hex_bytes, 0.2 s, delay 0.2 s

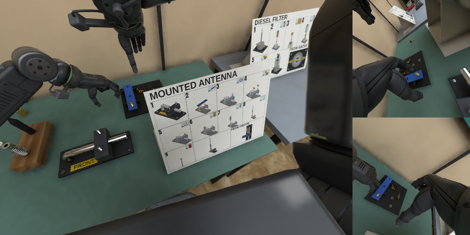R -123 225 364, 0 100 0, -24 0 97, 81, tips 13 -10 103, 18 89 104, 3 90 105, -11 90 102, -24 88 86. L -247 366 335, 0 100 -2, -76 -1 -65, 55, tips 13 -5 105, 20 -74 106, 5 -73 105, -8 -33 56, -18 -33 50. Base. Head -14 55. Camera 511, 0 82 57, 100 0 0

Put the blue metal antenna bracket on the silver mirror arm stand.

8008008008008008000008008008008008008008008008008008008008008008006BF6BC9288047FD9534F3800800800800800800800800800800800800800800800800800800800800
